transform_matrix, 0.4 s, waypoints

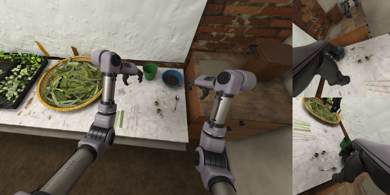R 609 -179 337, -1 0 -100, 60 80 0, 58, tips 15 10 125, 24 83 126, 5 83 125, -11 40 66, -27 38 60. L 615 166 341, 3 -3 -100, -54 84 -4, 57, tips 15 -11 124, 24 -83 125, 5 -83 125, -11 -40 66, -27 -38 59. Base. Head 11 60. Camera 225 13 883, 49 10 -87, 20 -98 0
right matrix: -0.804 0.595 -0.005 0.609 0.595 0.804 -0.001 -0.179 0.003 -0.004 -1.000 0.337; gripper: 0.058; thumb: 0.015 0.010 0.125; index: 0.024 0.083 0.126; middle: 0.005 0.083 0.125; ring: -0.011 0.040 0.066; little: -0.027 0.038 0.060
left matrix: -0.839 -0.543 0.027 0.615 -0.543 0.839 -0.026 0.166 -0.008 -0.037 -0.999 0.341; gripper: 0.057; thumb: 0.015 -0.011 0.124; index: 0.024 -0.083 0.125; middle: 0.005 -0.083 0.125; ring: -0.011 -0.040 0.066; little: -0.027 -0.038 0.059
base: 0.000 0.000 0.000
head: 0.200 1.051

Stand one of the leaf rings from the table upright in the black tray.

right matrix: -0.804 0.595 -0.005 0.608 0.595 0.804 -0.001 -0.179 0.003 -0.004 -1.000 0.235
left matrix: -0.839 -0.543 0.027 0.615 -0.543 0.839 -0.026 0.166 -0.008 -0.037 -0.999 0.239; gripper: 0.058; thumb: 0.015 -0.010 0.124; little: -0.027 -0.038 0.060
